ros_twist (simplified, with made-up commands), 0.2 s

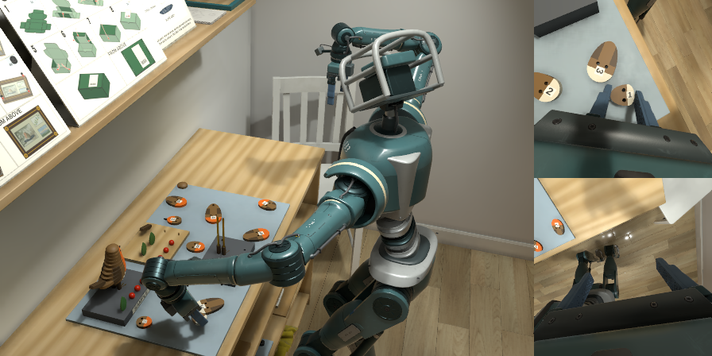R 287 -302 1187, 0 0 -100, 0 -100 0, 110. L 318 545 898, -24 -41 -88, -87 50 0, 39. Base. Camera -300 1431 1979, 37 -76 -53, -89 -45 2

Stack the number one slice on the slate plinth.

right_twist: {linear: {x: 0.000, y: 0.000, z: 0.000}, angular: {x: 0.00, y: 0.00, z: 0.00}}
right_gripper: {position: 0.110}
left_twist: {linear: {x: 0.041, y: -0.132, z: 0.124}, angular: {x: 0.01, y: -0.01, z: 0.96}}
left_gripper: {position: 0.029}
cmd_vel: {linear: {x: 0.000, y: 0.000}, angular: {z: 0.00}}
